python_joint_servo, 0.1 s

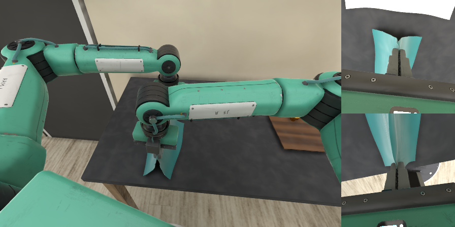R joints 93 -4 -90 109 -87 88 -78, 341 148 95, -1 1 -100, 20 -98 -1, 2. L joints 96 44 -95 112 93 -88 78, 536 184 94, 1 0 -100, 19 -98 0, 2. Torso joints 529. Base. Head 20 46. Camera 131 29 521, 65 24 -72, 34 -94 0
right.servo_j([1.625, -0.066, -1.570, 1.911, -1.519, 1.536, -1.367])
right.gripper.move(0.002)
left.servo_j([1.668, 0.776, -1.652, 1.953, 1.619, -1.528, 1.365])
left.gripper.move(0.002)
torso.move(0.529)
base.move(0.000, 0.000, 0.000)
head.move(0.350, 0.800)

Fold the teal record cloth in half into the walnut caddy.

right.servo_j([1.664, -0.065, -1.517, 1.904, -1.465, 1.572, -1.371])
right.gripper.move(0.000)
left.servo_j([1.707, 0.777, -1.617, 1.947, 1.668, -1.576, 1.360])
left.gripper.move(0.000)
